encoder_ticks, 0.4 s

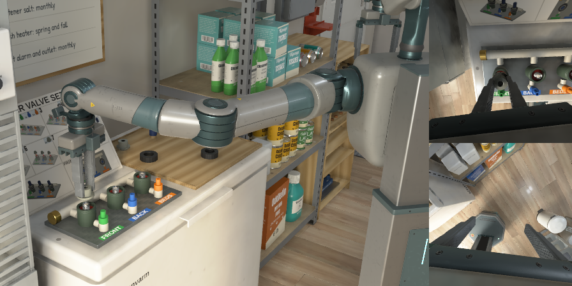R joints 112 35 -81 109 -65 103 -101, 504 -140 1162, 0 0 -100, 0 -100 0, 128. L joints 89 125 -84 68 88 -95 -7, 9 912 965, 0 0 -100, 77 -64 0, 32. Torso joints 672. Base. Camera -1382 915 1691, 89 -22 -40, -23 -97 4
3323,2441,1123,3294,1307,3221,902,128,3059,3467,1097,2817,3054,964,1966,32,672,0,0,2048

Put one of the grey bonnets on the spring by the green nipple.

3323,2441,1123,3294,1307,3221,902,128,3078,3468,1061,2819,3052,987,1966,28,672,0,0,2048
